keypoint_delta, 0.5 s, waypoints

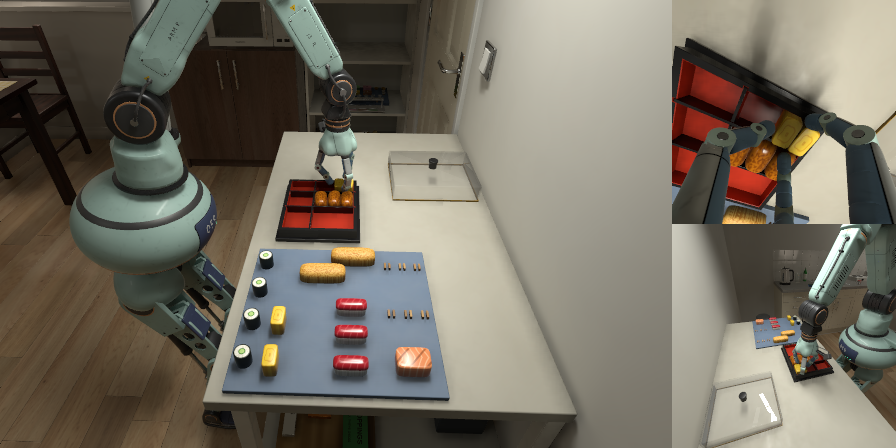R 6 586 934, 1 100 -1, 100 -1 -7, 45, tips 0 -20 146, 31 18 147, -30 17 147. Base. Camera 641, 0 62 79, 100 0 0

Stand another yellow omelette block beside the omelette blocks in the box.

R495482474493500501502501501t500500500i500500500m499500500 B499500500
